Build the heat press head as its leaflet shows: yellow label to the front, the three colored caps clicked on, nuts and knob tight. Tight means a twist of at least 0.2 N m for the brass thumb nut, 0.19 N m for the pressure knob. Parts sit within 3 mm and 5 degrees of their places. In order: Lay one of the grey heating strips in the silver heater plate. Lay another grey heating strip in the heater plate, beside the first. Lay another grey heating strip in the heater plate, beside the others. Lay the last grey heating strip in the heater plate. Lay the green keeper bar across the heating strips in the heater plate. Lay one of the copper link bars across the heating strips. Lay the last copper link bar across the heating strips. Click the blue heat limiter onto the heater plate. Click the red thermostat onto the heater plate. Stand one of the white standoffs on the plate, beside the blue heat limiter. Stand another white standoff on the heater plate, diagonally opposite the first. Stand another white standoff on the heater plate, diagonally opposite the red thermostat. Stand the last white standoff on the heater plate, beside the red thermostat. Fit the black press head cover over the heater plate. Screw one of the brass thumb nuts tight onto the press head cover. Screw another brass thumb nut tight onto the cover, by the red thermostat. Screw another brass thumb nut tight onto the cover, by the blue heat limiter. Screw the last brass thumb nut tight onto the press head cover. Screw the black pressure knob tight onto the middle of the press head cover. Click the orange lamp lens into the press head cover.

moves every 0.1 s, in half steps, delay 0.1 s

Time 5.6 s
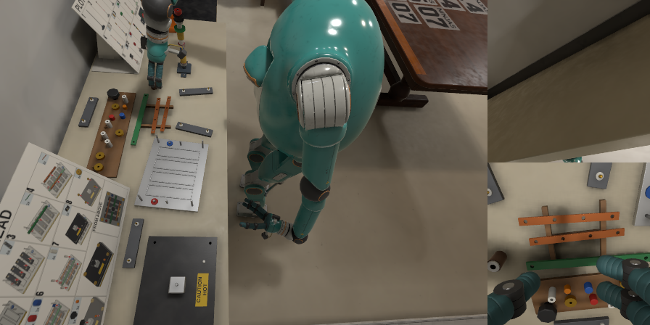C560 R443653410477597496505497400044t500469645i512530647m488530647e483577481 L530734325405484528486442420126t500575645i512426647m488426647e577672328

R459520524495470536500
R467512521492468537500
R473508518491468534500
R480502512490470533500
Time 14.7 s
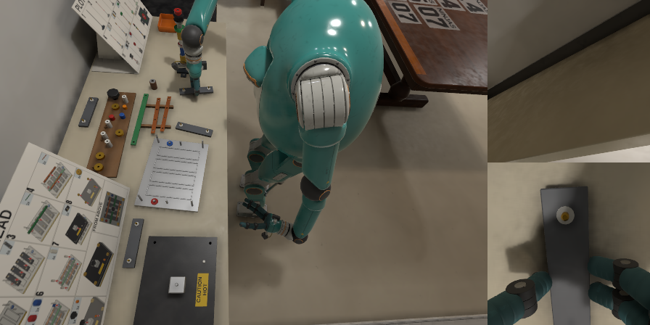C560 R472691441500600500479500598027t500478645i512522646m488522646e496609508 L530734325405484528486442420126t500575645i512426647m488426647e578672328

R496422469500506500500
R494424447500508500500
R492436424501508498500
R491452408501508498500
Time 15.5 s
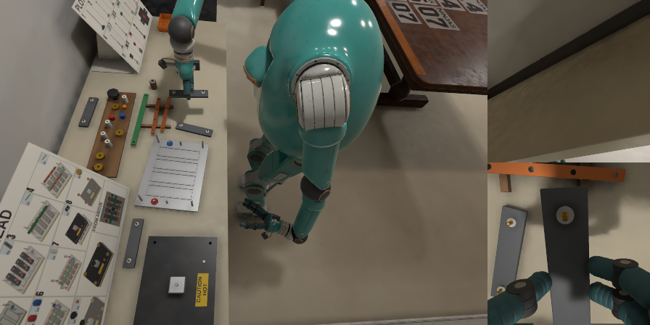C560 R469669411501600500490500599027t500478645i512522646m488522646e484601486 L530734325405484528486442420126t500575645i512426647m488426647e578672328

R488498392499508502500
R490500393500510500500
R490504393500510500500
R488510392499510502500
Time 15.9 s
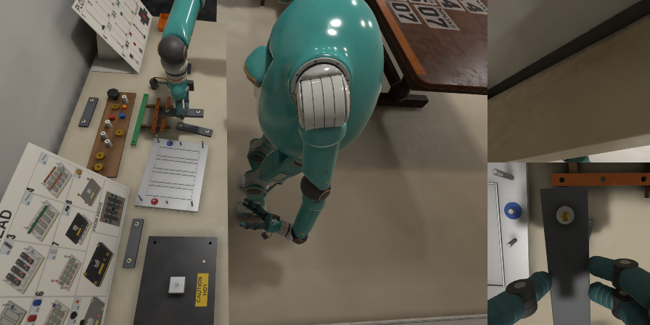C560 R467669384501600501498499600027t500478645i512522646m488522646e480602457 L529734325405484528486442420126t500575645i512426647m488426647e578672328

R489522400499508502500
R490534410499508502500
R493548431499508502500
R495560457499506502500
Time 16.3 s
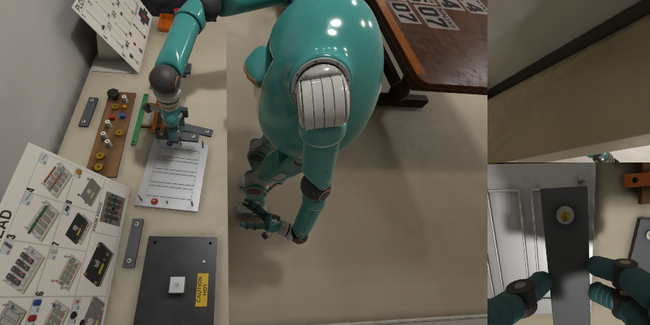C560 R465674366501600501504499600027t500478645i512522646m488522646e484604440 L530734325405484528486442420126t500575645i512426647m488426647e578672328

R497562480497504501500
R498550495
R500534500
R500514500499500502500
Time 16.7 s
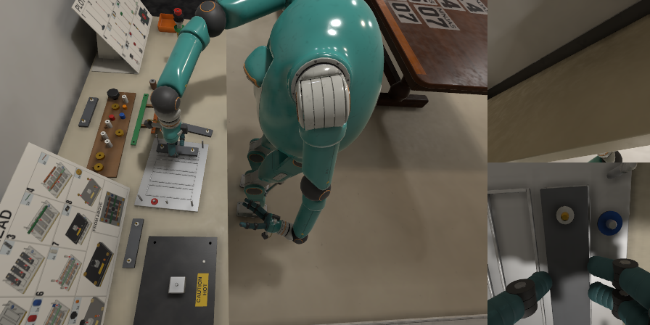C560 R465687362501600500506500600027t500478645i512522646m488522646e488612432 L530734325405484528486442420126t500575645i512426647m488426647e578672328

hold
hold
R502508501
R503514504499500502500
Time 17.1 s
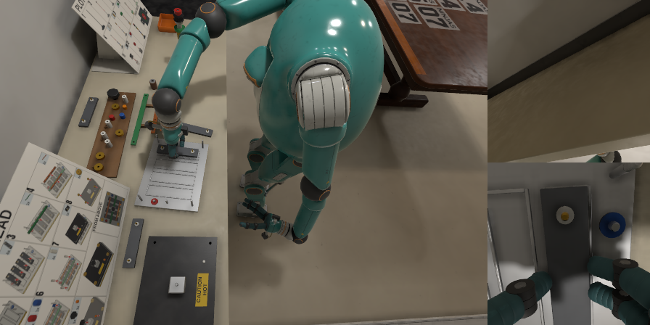C560 R465687362500600500506500600027t500478645i512522646m488522646e488612432 L530734325405484528486442420126t500575645i512426647m488426647e578672328

R501514503
R499508502
R500506500
R500504500
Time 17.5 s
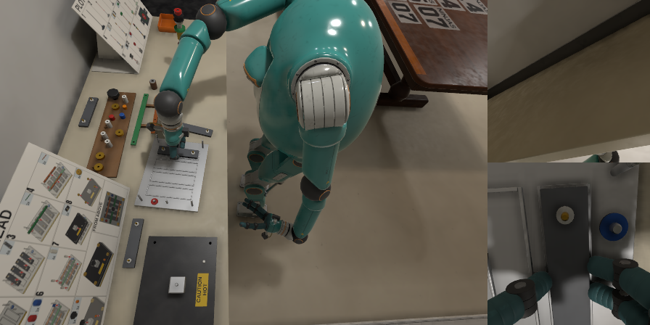C560 R465690363500600499506501600027t500478645i512522646m488522646e488614432 L530734325405484528486442420126t500575645i512426647m488426647e578672328

R500502500
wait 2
R500502500499500497500
R501502498500500496500
hold
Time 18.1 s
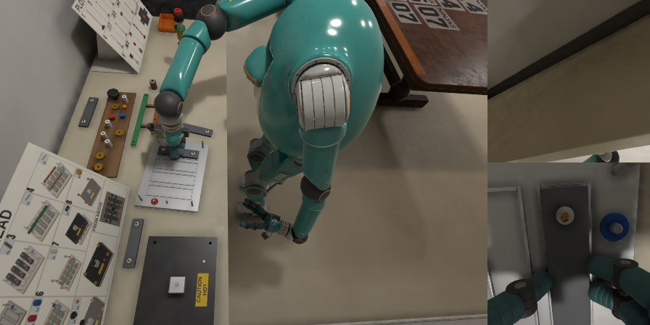C560 R465690363500600499506501600027t500478645i512522646m488522646e489614432 L530734325405484528486442420126t500575645i512426647m488426647e578672328

hold
R503504499
R503504499498500499500
hold
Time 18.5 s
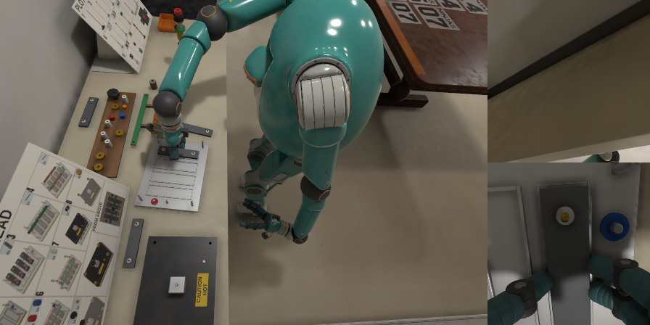C560 R465690363501600500506500600027t500478645i512522646m488522646e489614432 L530734325405484528486442420126t500575645i512426647m488426647e578672328

hold
R503502499499500497500
R503502499498500495500
hold
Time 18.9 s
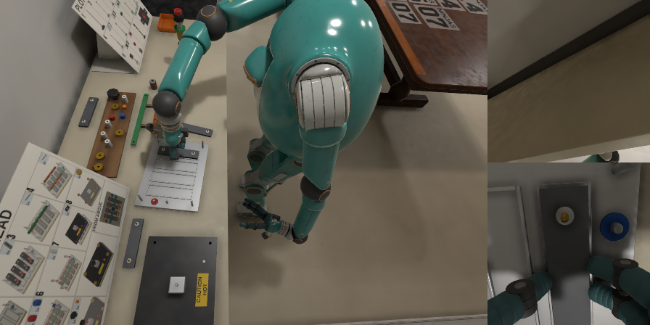C560 R465690363502600500507500600027t500478645i512522646m488522646e489614432 L530734325405484528486442420126t500575645i512426647m488426647e578672328

hold
R503504499
hold
hold
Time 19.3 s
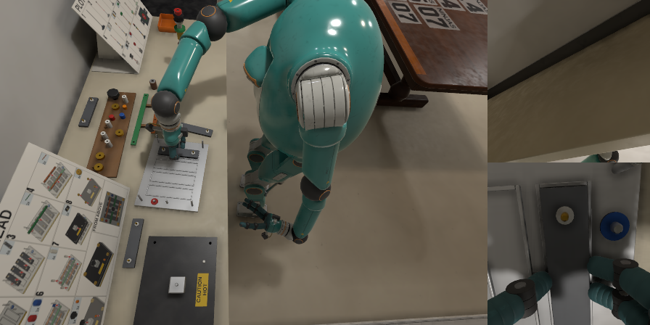C560 R465690363503600499507501600027t500478645i512522646m488522646e489614432 L530734325405484528486442420126t500575645i512426647m488426647e578672328

Rt500507498i500495499m500495499
Rt500501500i500500501m500499500
Rt500499500i500501500m500502500
Rt500498500i500502500m500502500
hold
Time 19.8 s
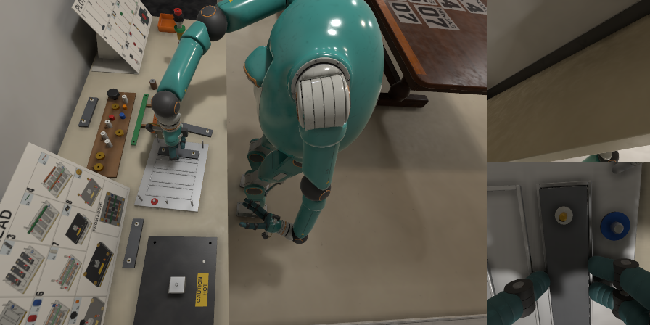C560 R465690363503600499507501600030t500476645i512523646m488523646e489614431 L530734325405484528486442420126t500575645i512426647m488426647e578672328

Rm500501500
hold
R500500500i500501501m500501500
R500492500
R500480500
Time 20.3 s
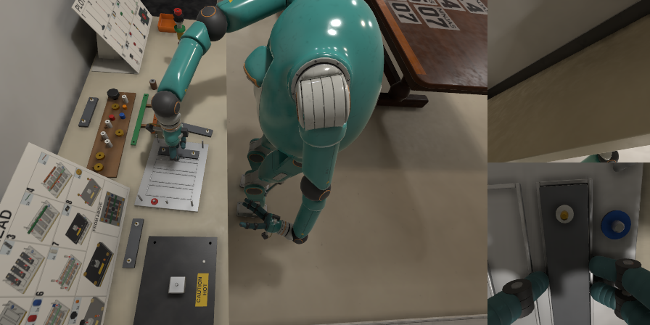C560 R465690363504600499507501600032t500475645i512524646m488525646e489614432 L530734325405484528486442420126t500575645i512426647m488426647e578672328

R502468505500502500500t500499500
R504460518500504500500t500498500
R509462539502506501500
R516472565501508503500i500501500
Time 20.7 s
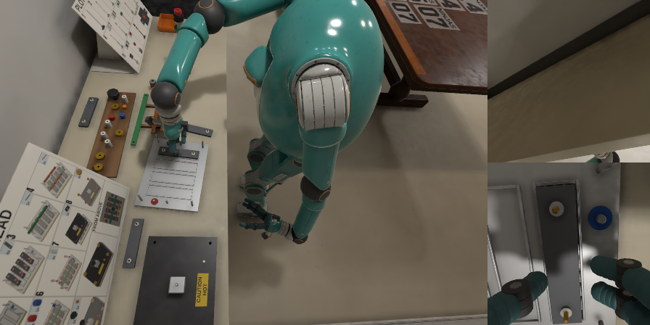C560 R466683365503600499508501600034t500474645i512525646m488525646e487611435 L530734325405484528486442420126t500575645i512426647m488426647e578672328

R522486583501510503500
R525496592501510503500
R522500583502510501500
R519502568502508501500
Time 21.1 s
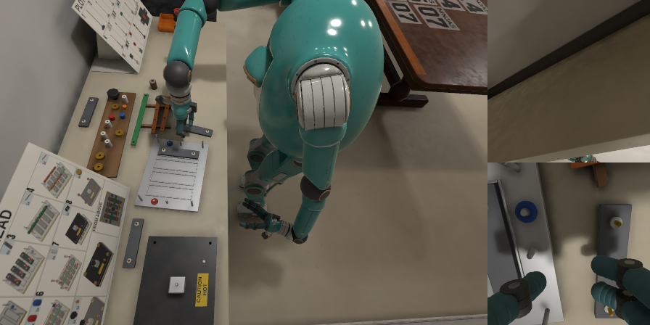C560 R470680383500600499516501599035t500474645i512526646m488525646e482608454 L530734325405484528486442420126t500575645i512426647m488426647e578672328

R513510549
R507518526501502498500
R503516511
R500508504
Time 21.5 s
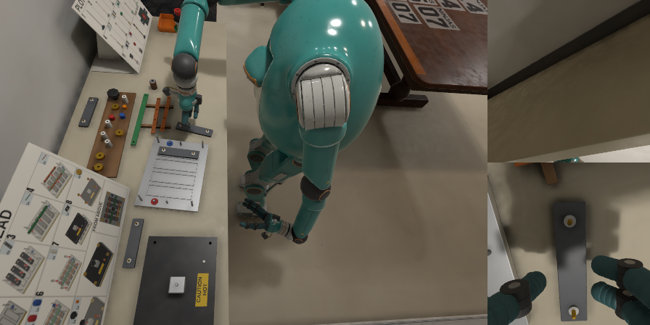C560 R473682392500600499519501598035t500474645i512526646m488525646e481609465 L530734325405484528486442420126t500575645i512426647m488426647e578672328

hold
hold
hold
Rt500495500i500504500m500505500
hold
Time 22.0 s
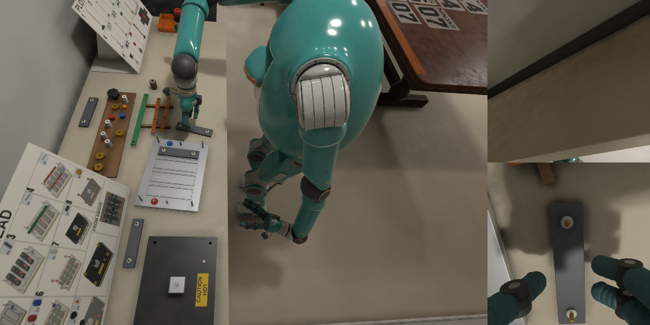C560 R473683392500600500519500598035t500473645i512526646m488525646e482609466 L530734325405484528486442420126t500575645i512426647m488426647e578672328

hold
R500502500i500502500
hold
hold
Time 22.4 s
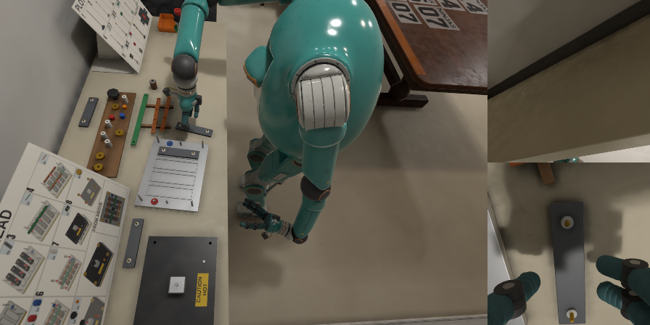C560 R473683392500600500519500598044t500469645i512530647m488530646e482609466 L530734325405484528486442420126t500575645i512426647m488426647e578672328

R500510500
R498528499500502500500
R498540499
R498540499
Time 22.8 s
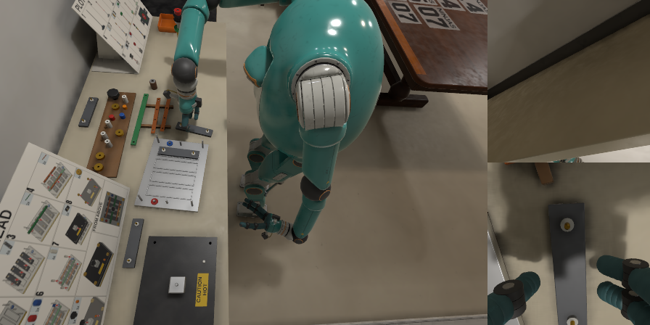C560 R472687392500600500520500598044t500469645i512530647m488530646e482611465 L530734325405484528486442420126t500575645i512426647m488426647e578672328

R500534500
R500526500
R500516500
hold
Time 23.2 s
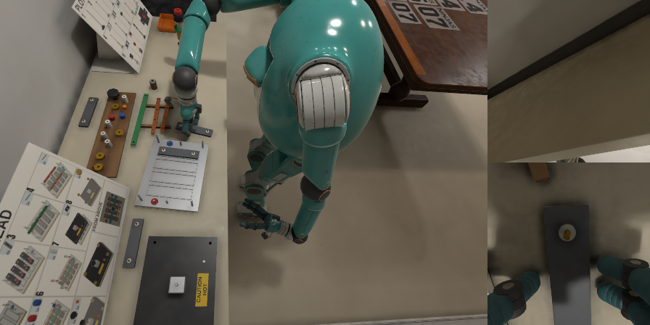C560 R472694392500600500520500598044t500469645i512530646m488530646e483615464 L530734325405484528486442420126t500575645i512426647m488426647e578672328

R500506500
hold
Rm500500501
Rt500504500i500496500m500496500
hold
Rt500504500
Rt500504500i500496500m500496500
Rt500504500i500496500m500496500
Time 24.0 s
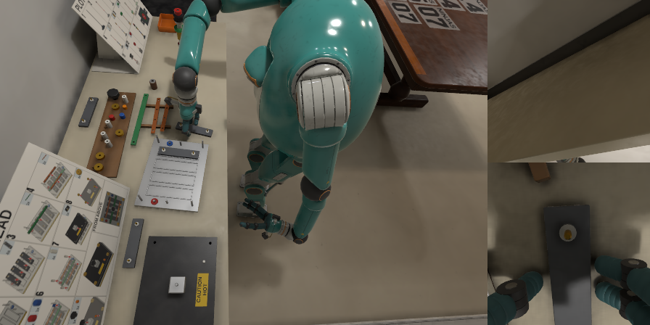C560 R472694392500600500520500598039t500472645i512528646m488528646e483615464 L530734325405484528486442420126t500575645i512426647m488426647e578672328

Rt500504500m500496500
Rt500504500i500496500m500496500
Rt500504500i500496500m500496500
Rt500504500
Rt500504500i500496500m500496500
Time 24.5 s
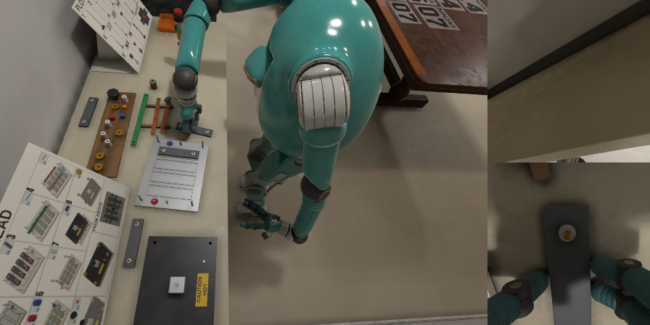C560 R472694392500600500520500598032t500475645i512524646m488524646e483615464 L530734325405484528486442420126t500575645i512426647m488426647e578672328

Rt500499500i500499500m500501500
Rt500505498i500497499m500497499
Rt500511496i500493498m500493498
Rt500516495i500490497m500489497
R500496500t500514495i500490497
R500482500t500513496
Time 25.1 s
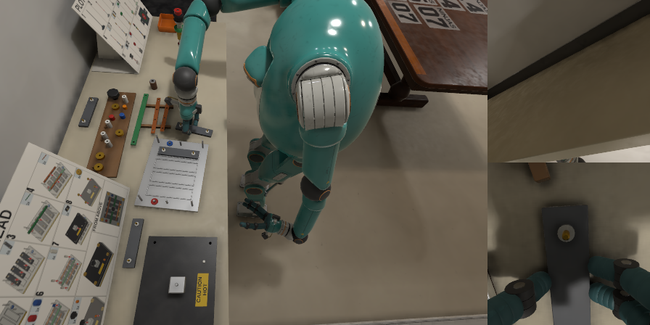C560 R472694392500600500520500598027t500478644i512523646m488523646e483615464 L530734325405484528486442420126t500575645i512426647m488426647e578672328

R499458502499508502500i500489497m500489497
R501436503499520502500
R503422511500530500500
R507416522501534498500
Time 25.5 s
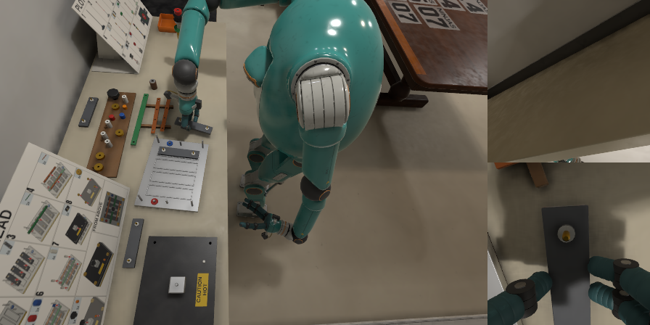C560 R472683393499600499529501596027t500478645i512522646m488522646e482609467 L529734325405484528486442420126t500575645i512426647m488426647e578672328

R509426539501536498500
R514446555501534498500
R517470567500532500500
R520490574500530500500
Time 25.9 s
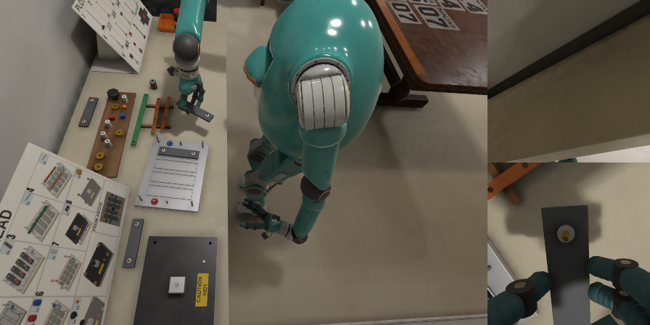C560 R474670400499600500550501586027t500478645i512522646m488522646e482603475 L530734325405484528486442420126t500575645i512426647m488426647e578672328

R517502567501528498500
R513506549501520498500
R508506529501512498500
R503502511
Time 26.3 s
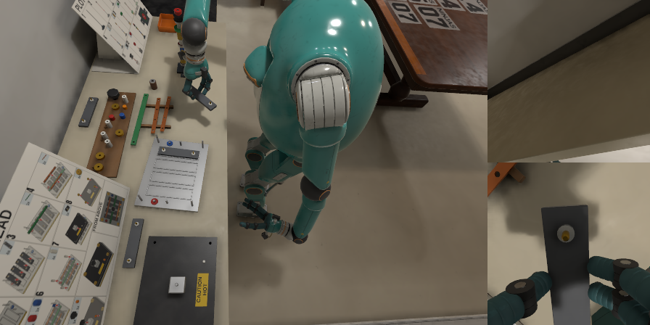C560 R478670414499600500566501575027t500478645i512522646m488522646e485603489 L530734325405484528486442420126t500575645i512426647m488426647e578672328

hold
hold
hold
B501503506
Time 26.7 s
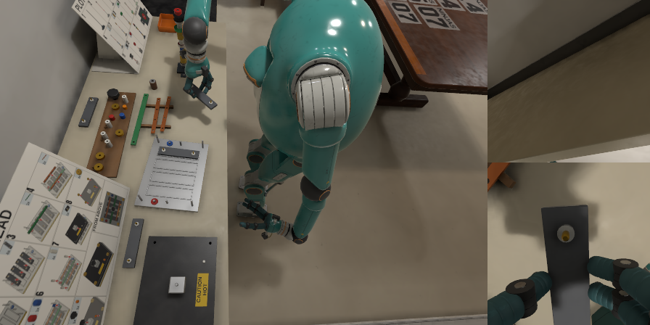C560 R478670416500600500568500573027t500478645i512522646m488522646e486603490 L530734325405484528486442420126t500575645i512426647m488426647e578672328

B504507518
B507512531
B509517543
B510522553
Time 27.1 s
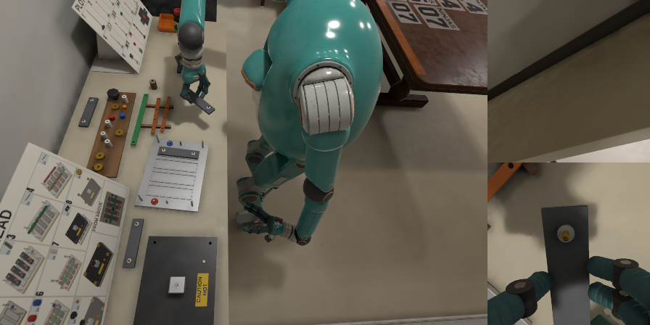C560 R475670407500600500563500578027t500478645i512522646m488522646e479603483 L532734319404484522491442419126t500575645i512426647m488426647e580672326

B512525561
B513528568
B514530573
B514531576
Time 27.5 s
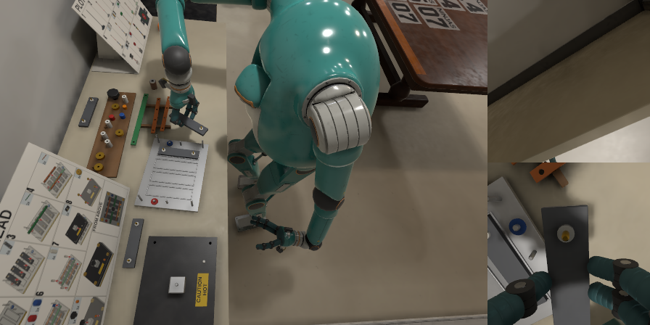C560 R470670379500600500547500588027t500478645i512522646m488522646e460603457 L542734304401484503507442419126t500575645i512426647m488426647e587672320

B514531576
B514531575
B513529571
B512526564
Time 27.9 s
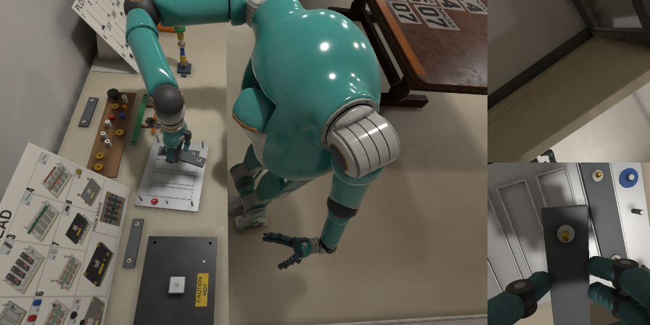C560 R470670345500600500526500597027t500478645i512522646m488522646e444603418 L558734288403484481525442423126t500575645i512426647m488426647e598672315

B511523555
B509519546
B507514536
B505509524
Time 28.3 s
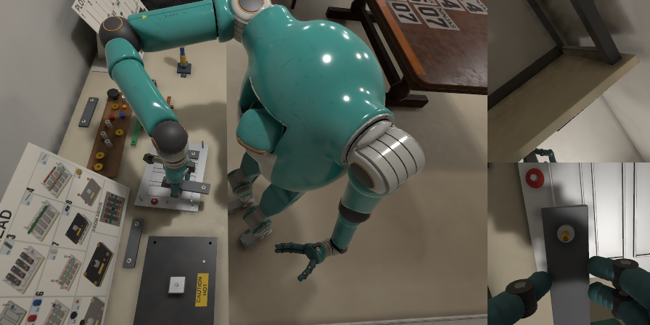C560 R476670320500600500509500600027t500478645i512522646m488522646e436603383 L572734279408484464538442428126t500575645i512426647m488426647e608672312

B502504510
hold
hold
hold
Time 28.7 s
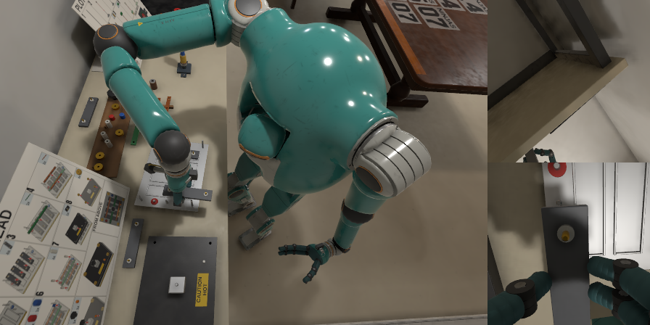C560 R477670317500600500507500600027t500478645i512522646m488522646e436603380 L574734279409484463539442429126t500575645i512426647m488426647e609672312

hold
R493496514
R483492536
R473494560
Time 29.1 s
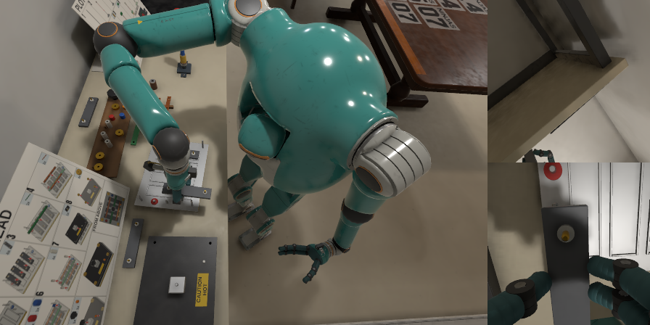C560 R476669320500600500507500600027t500478645i512522646m488522646e436603381 L574734279409484463539442429126t500575645i512426647m488426647e609672312

R465498576
R457502588
R455508592500498500500
R461522584
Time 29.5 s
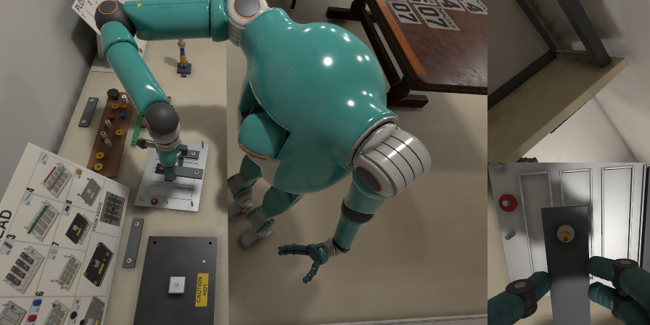C560 R467669337500600499507501600027t500478645i512522646m488522646e432601399 L574734279409484463539442429126t500575645i512426647m488426647e609672312

R469538569
R479556545
R487566525e505526521
R494558511
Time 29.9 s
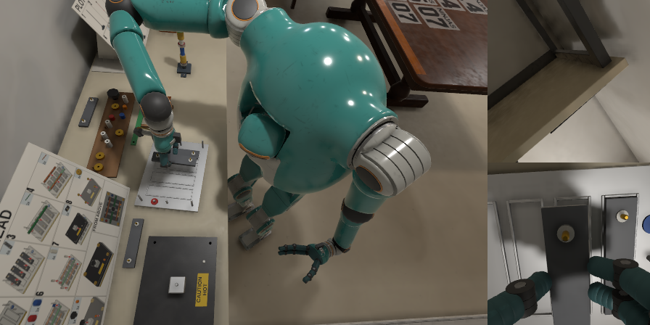C560 R461679350500600500506500600027t500478645i512522646m488522646e433602416 L574734279409484463539442429126t500575645i512426647m488426647e609672312

R498542504
R500522500
hold
hold
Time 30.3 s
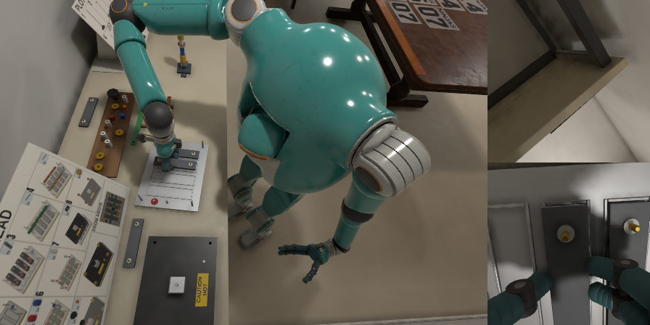C560 R461687350500600500506500600027t500478645i512522646m488522646e433607417 L574734279409484463539442429126t500575645i512426647m488426647e609672312

hold
R500504500499500497500
R500510500497500494500
R499512502498500495500
R499508502
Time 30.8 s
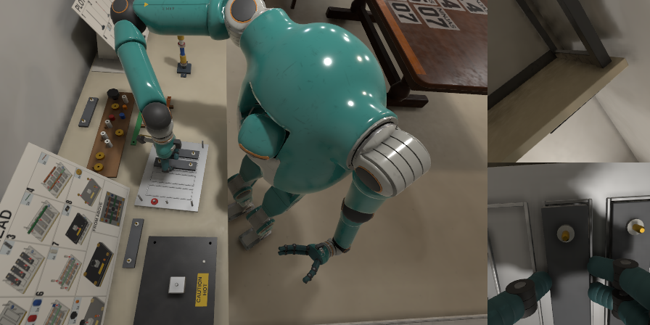C560 R461689350503600499506501600027t500478645i512522646m488522646e434608418 L574734279409484463539442429126t500575645i512426647m488426647e609672312

R502506501
R500504500
R500502500
hold
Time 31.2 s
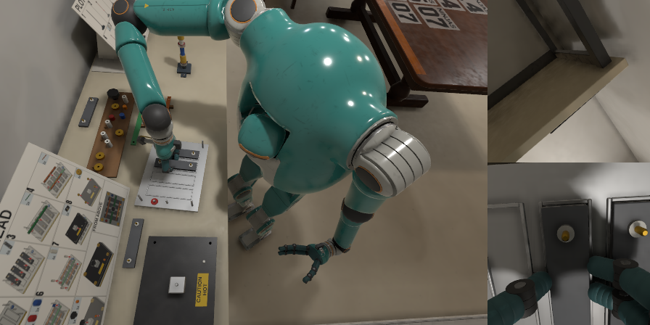C560 R461690350503600499506501600027t500478645i512522646m488522646e434609418 L574734279409484463539442429126t500575645i512426647m488426647e609672312

hold
Rt500507498i500495499m500495499
Rt500501500i500499500m500499500
Rt500499500i500502500m500501500
Rt500498500i500502500m500502500
hold
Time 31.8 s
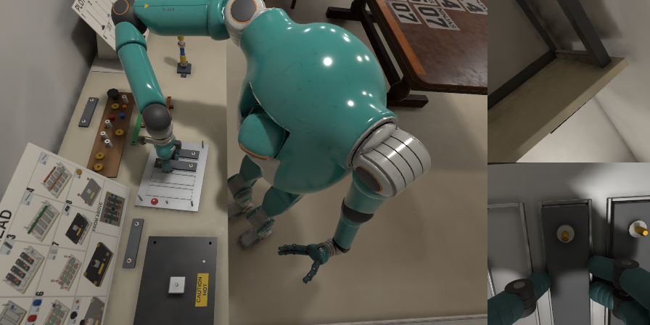C560 R461690350503600499506501600029t500476645i512523646m488523646e434609418 L574734279409484463539442429126t500575645i512426647m488426647e609672312

hold
Rt500499500
Rt500498500i500501500
R500494500m500501500
R500482500
R500472500500512500500
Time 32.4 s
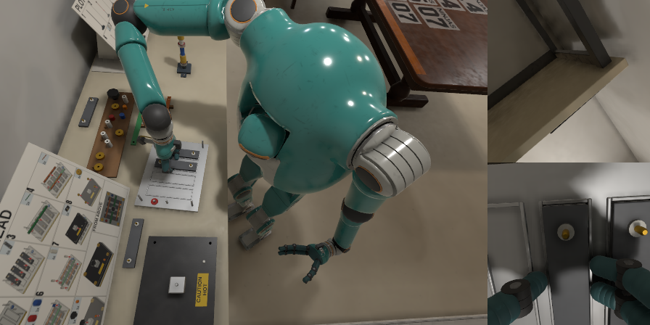C560 R461689350503600499506501600033t500474645i512525646m488525646e434608418 L574734279409484463539442429126t500575645i512426647m488426647e609672312

R500472500500534500500
R500470500500556500500
R500468500502572501500
R502466501502578501500e499488502
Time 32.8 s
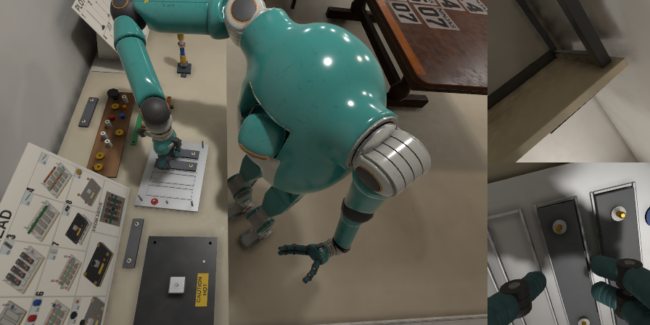C560 R461683350502600498530501596034t500474645i512525646m488525646e434606420 L574734279409484463539442429126t500575645i512426647m488426647e609672312

R502466501502580501500e500488500
R499466497502582501500e498490499
R501466498502582501500i500501501e499492497
R500468500502578501500
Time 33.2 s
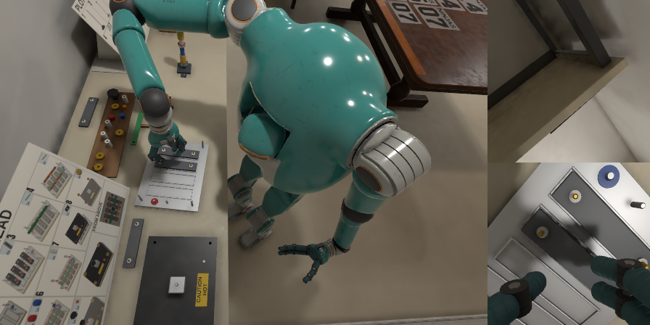C560 R461675350500600498583501556034t500474645i512525646m488525646e433604420 L574734279409484463539442429126t500575645i512426647m488426647e609672312

R500468500502572501500
R500480500503558499500
R501492498503542499500
R500500500502526501500
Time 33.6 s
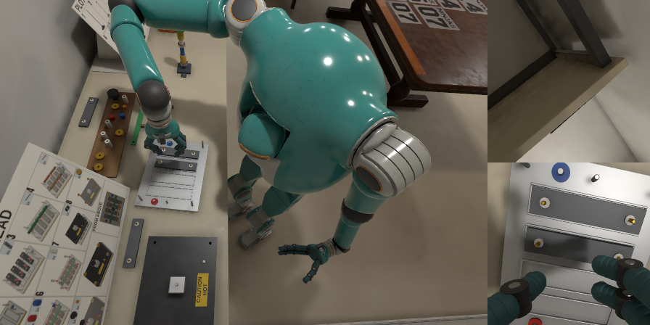C560 R461669350500600500599500511035t500474645i512526647m488525646e433603420 L574734279409484463539442429126t500575645i512426647m488426647e609672312

R500500500500510500500
R500500500
hold
hold
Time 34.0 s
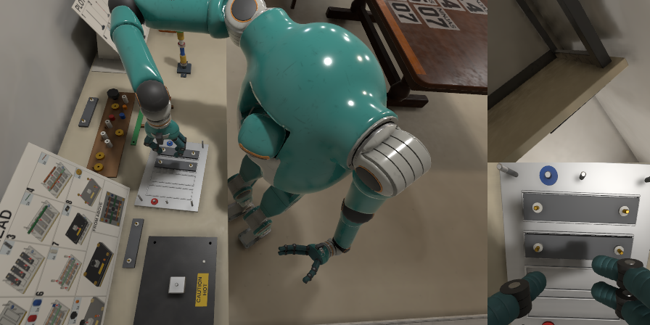C560 R461669350500600500600500503035t500474645i512526647m488525646e433603420 L574734279409484463539442429126t500575645i512426647m488426647e609672312

B500497500
B500491500
B501483500
B501477500
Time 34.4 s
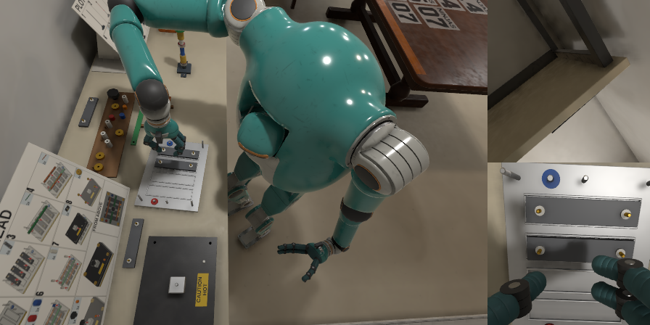C560 R460669352500600500600500503035t500474645i512526647m488525646e433603421 L573735281409484463539442429126t500575645i512426647m488426647e608672313

B501476501
B501480501
B500488500
hold
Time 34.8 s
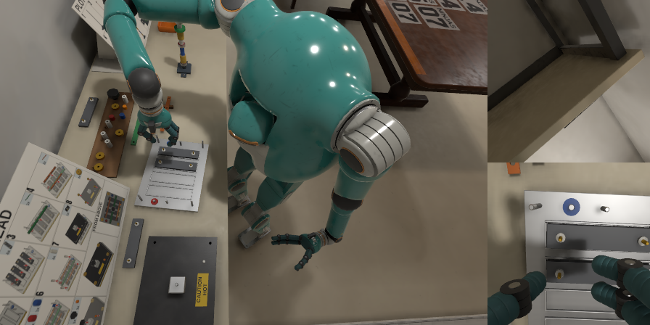C560 R454670361500600500600500503035t500474645i512526647m488525646e426603430 L567734289409484463539442429126t500575645i512426647m488426647e602672322

hold
hold
hold
hold
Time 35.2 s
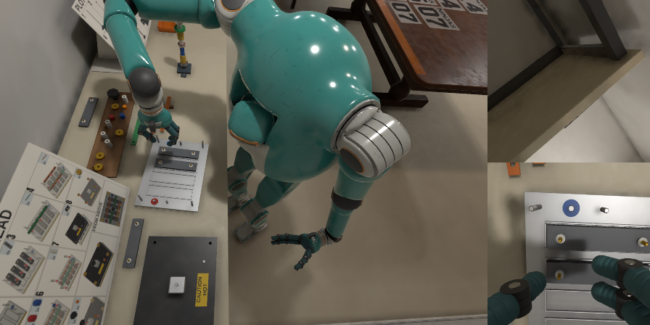C560 R455669360500600500600500503035t500474645i512526647m488525646e427603429 L567734289409484463539442429126t500575645i512426647m488426647e603672322

hold
hold
R486496509t500495500i500504500m500505500
R470494518
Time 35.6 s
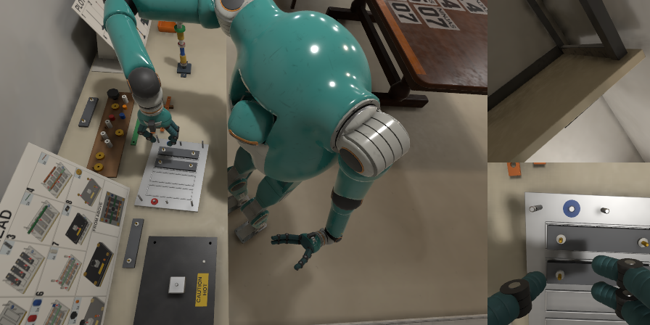C560 R454669360500600500600500503035t500473645i512526647m488525646e427603429 L567734289409484463539442429126t500575645i512426647m488426647e603672322

R450496531
R436498541
R422498550
R416498553
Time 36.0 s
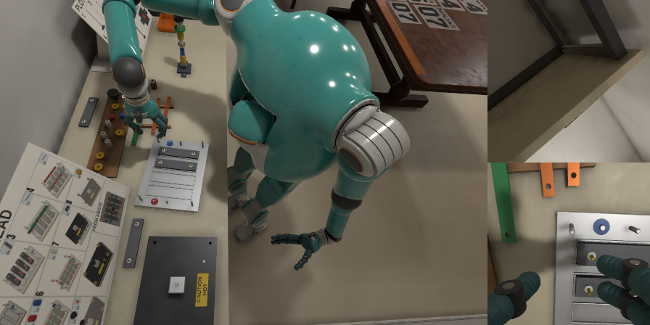C560 R440668369500600500600500503044t500469645i512530647m488530646e430598442 L567734289409484463539442429126t500575645i512426647m488426647e603672322

R416500553
R416500553
R416500553
R413500554499502502500
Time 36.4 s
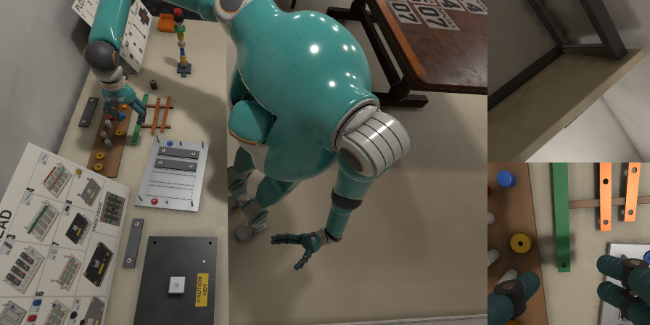C560 R424668379500600500600500503044t500469645i512530647m488530646e433594451 L567734289409484463539442429126t500575645i512426647m488426647e603672322

R413500554e514480525
R415500555
R416498553
R416500553
